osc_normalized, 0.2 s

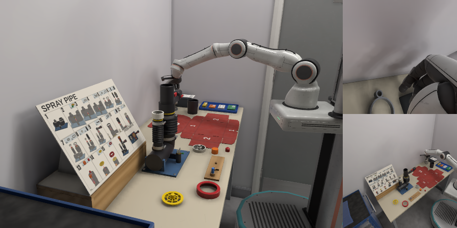R 769 -447 70, -15 -8 -99, 50 -86 -1, 54, tips 21 15 177, 22 118 178, 9 62 105, -14 57 94, -31 56 84. Base. Camera 563 1388 586, 11 -94 -32, -99 -12 1

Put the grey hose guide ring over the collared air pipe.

[0.000, -0.003, -0.069, 0.001, 0.002, -0.027, 0.21, 0.000, 0.000, 0.000, 0.000, 0.000, 0.000, 0.000, 0.000, 0.000, 0.000, 0.000, 0.000, 0.000, 0.000, 0.000, 0.000, 0.000, 0.000]
